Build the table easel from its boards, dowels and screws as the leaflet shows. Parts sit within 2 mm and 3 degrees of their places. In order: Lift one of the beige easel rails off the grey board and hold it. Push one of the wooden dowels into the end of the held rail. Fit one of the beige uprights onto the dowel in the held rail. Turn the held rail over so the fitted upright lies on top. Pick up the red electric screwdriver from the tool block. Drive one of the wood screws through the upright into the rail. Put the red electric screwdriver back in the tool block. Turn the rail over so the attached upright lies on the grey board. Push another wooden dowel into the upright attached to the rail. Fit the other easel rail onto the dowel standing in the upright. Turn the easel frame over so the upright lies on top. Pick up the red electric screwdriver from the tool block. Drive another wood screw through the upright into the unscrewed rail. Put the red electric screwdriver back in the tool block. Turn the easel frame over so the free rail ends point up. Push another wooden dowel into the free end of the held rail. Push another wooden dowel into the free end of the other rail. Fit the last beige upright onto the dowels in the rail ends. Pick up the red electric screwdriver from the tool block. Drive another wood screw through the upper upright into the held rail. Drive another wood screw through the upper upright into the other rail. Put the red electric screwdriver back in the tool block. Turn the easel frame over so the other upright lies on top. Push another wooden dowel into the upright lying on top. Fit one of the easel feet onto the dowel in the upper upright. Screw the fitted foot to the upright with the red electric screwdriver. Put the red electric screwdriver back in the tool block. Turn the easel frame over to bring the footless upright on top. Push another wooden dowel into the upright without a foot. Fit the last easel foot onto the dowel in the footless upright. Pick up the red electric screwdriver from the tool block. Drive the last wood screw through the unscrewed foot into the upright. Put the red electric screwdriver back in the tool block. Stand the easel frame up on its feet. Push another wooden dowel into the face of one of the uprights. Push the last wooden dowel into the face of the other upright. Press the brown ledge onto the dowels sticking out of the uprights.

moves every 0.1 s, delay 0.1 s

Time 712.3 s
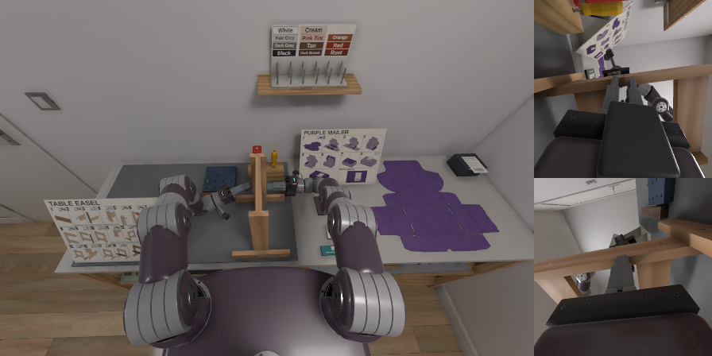C554 R498688379400501496501600500000e552640332 L480686377590489541502404471017e432627331 E499553

R508499499 L486500501500502501500
R516499499 L474501514501501508500
R519499499 L470503525501500516500
R514499499 L472504534501499523500
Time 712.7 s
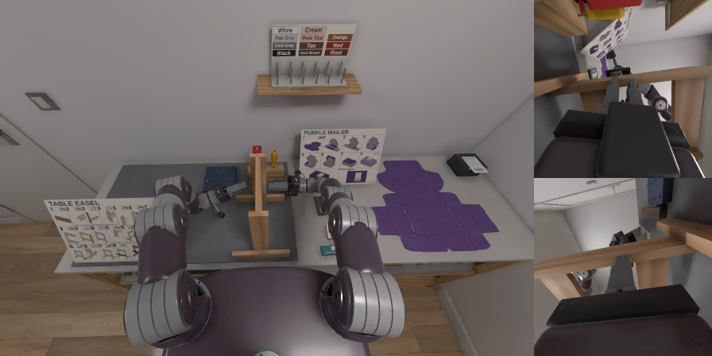C554 R502688379400501496501600501000e556641331 L473687381592496539509405470017e427625330 E499553

R507499499 L476504538502498526503
L474503539502498527500
L471504537502498528500
L467504535502498528500
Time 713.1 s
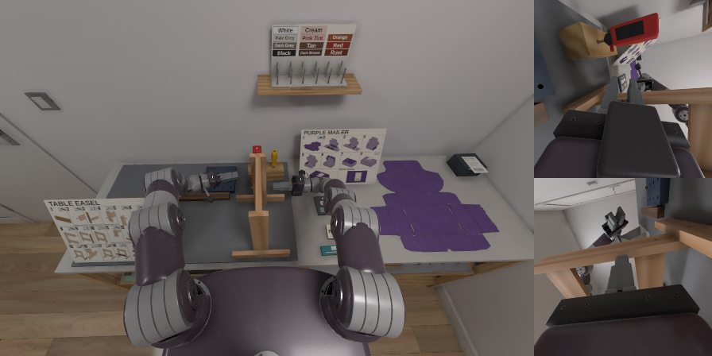C554 R505688379400501496501600500000e557642331 L461689398586530541545416469020e425618332 E499553

L464504532502498527500
L460505528502498528500
L458508524502498528503
L457514517502498528500
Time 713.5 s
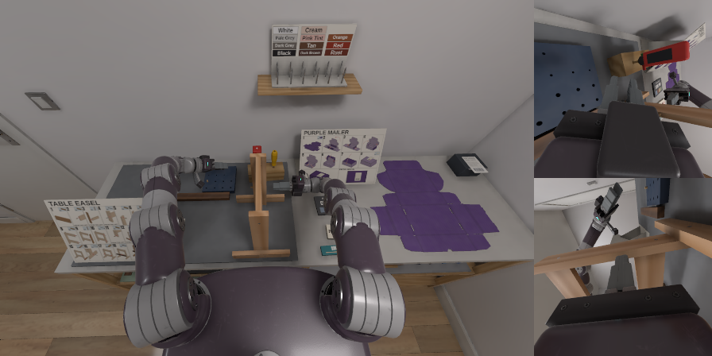C554 R505688379400501496501600500000e557642331 L444692412566561544575442467020e424617332 E499553

L458521509502498528500
L463528498502498528500
L469532489502498527500
L478529486501499523500
